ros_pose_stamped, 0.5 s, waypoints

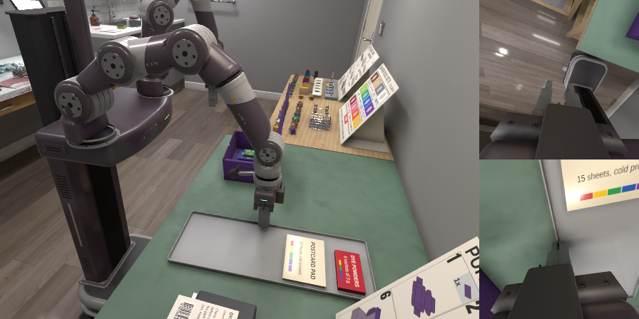R 531 -198 18, 3 0 -100, -1 -100 0, 3. L 232 365 125, 0 0 -100, 8 -100 0, 28. Base. Camera 563 -820 574, -15 85 -51, 98 20 5
right_pose: {position: {x: 0.5312, y: -0.1977, z: 0.0184}, orientation: {x: 1.000, y: -0.003, z: 0.015, w: 0.002}}
right_gripper: {position: 0.0029}
left_pose: {position: {x: 0.2320, y: 0.3650, z: 0.1248}, orientation: {x: 0.999, y: 0.041, z: -0.001, w: 0.002}}
left_gripper: {position: 0.0283}
base: {forward: 0.0000, left: 0.0000, turn_left: 0.000}

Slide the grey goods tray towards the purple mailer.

right_pose: {position: {x: 0.4448, y: -0.1956, z: 0.0177}, orientation: {x: 1.000, y: -0.004, z: 0.004, w: 0.003}}
right_gripper: {position: 0.0000}
left_pose: {position: {x: 0.2318, y: 0.3653, z: 0.1248}, orientation: {x: 0.999, y: 0.042, z: 0.001, w: 0.001}}
left_gripper: {position: 0.0285}
base: {forward: 0.0005, left: -0.0008, turn_left: 0.001}
